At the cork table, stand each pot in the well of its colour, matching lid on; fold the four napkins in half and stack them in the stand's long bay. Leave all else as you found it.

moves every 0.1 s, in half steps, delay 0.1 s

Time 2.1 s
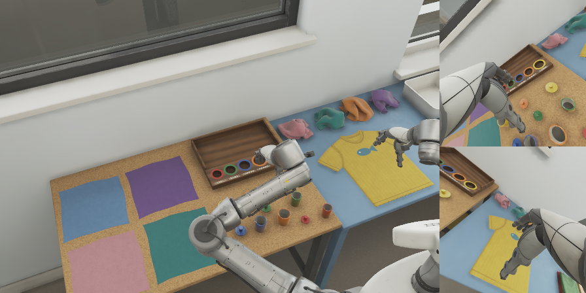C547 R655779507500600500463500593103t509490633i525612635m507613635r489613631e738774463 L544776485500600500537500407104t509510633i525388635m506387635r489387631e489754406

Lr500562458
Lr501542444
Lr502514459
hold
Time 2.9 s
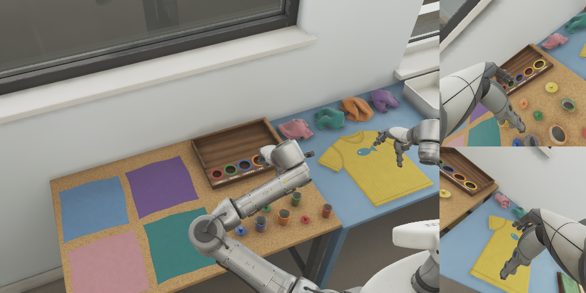C547 R655779507500600500463500593103t509490633i525612635m507613635r489613631e738774463 L544776485500600500537500407104t509509633i526388635m506388635r489457572e489754405

L512522482t502490500i500508499m500510500
L517532474t501497500i500505498m500505500
L525542465t501497500i500501499m500505500
L529550459t500498500i500503500m500504500
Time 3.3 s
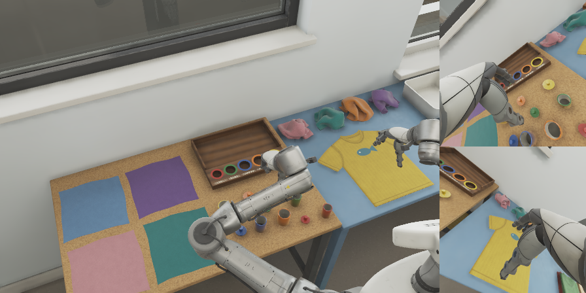C547 R655779507500600500463500593103t509490633i525612635m507613635r489613631e738774463 L547781482500600500537500407083t511498634i526400635m506398635r489457571e489757405

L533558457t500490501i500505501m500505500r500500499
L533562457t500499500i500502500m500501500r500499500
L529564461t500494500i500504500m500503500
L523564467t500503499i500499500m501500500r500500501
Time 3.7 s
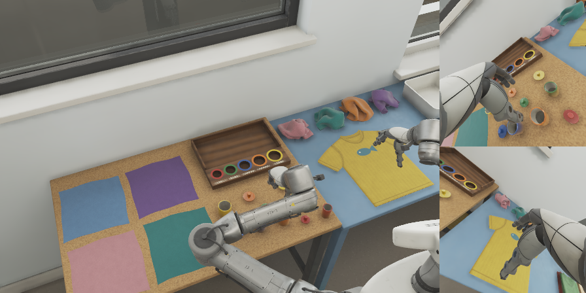C547 R655779507500600500463500593103t509490633i525612635m507613635r489613631e738774463 L553793473500600500537500407073t511492635i526404636m506402635r489457571e489765404

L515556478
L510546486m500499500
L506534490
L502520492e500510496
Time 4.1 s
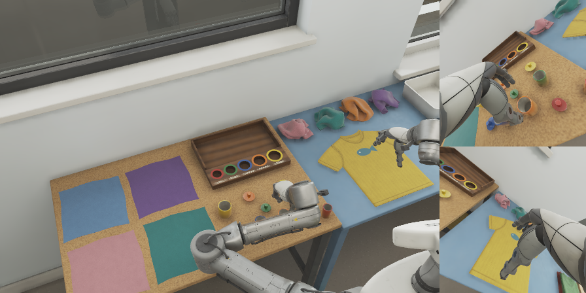C547 R655779507500600500463500593103t509490633i525612635m507613635r489613631e738774463 L557805469500600500537500407076t511495634i526403636m507403635r489456572e490774403

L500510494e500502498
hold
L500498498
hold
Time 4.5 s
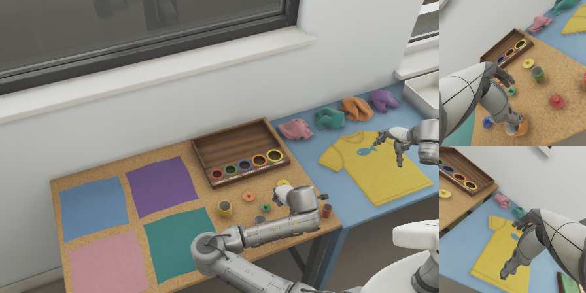C547 R655779507500600500463500593103t509490633i525612635m507613635r489613631e738774463 L558809468500600500537500407076t511495634i526403636m507403635r489456572e490775403

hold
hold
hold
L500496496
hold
